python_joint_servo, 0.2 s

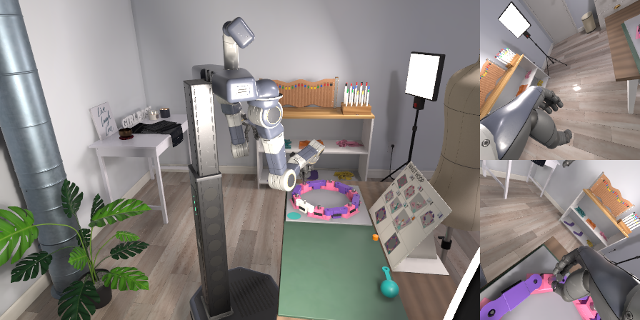R joints -12 18 -19 77 33 -68 -49, 427 67 95, 0 0 -100, 26 97 0, 10, tips 16 33 124, 24 57 125, 6 58 125, -10 43 56, -22 41 51. L joints 33 13 39 109 27 -103 -59, 303 471 212, 0 0 -100, -100 -8 0, 49, tips 15 -15 124, 21 -79 125, 4 -79 125, -12 -79 122, -28 -81 109. Torso joints 693. Base. Camera -400 -1278 849, 31 87 -38, 94 -35 -4
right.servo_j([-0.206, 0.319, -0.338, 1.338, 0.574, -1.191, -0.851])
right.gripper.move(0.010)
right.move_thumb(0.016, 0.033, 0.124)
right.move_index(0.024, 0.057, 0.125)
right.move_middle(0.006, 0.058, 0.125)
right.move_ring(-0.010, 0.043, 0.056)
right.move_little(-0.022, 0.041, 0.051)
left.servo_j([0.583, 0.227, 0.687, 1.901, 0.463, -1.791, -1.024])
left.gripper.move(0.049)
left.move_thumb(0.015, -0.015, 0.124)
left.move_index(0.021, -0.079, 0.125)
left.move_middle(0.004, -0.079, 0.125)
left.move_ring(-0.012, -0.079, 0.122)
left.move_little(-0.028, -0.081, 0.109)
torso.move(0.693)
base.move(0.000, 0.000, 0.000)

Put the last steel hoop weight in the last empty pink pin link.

right.servo_j([-0.207, 0.317, -0.338, 1.329, 0.576, -1.181, -0.856])
right.gripper.move(0.000)
right.move_thumb(0.016, 0.045, 0.120)
right.move_index(0.023, 0.051, 0.123)
right.move_middle(0.006, 0.051, 0.122)
right.move_ring(-0.011, 0.043, 0.055)
right.move_little(-0.021, 0.041, 0.051)
left.move_index(0.021, -0.079, 0.126)
left.move_middle(0.004, -0.078, 0.125)
left.move_little(-0.027, -0.081, 0.109)
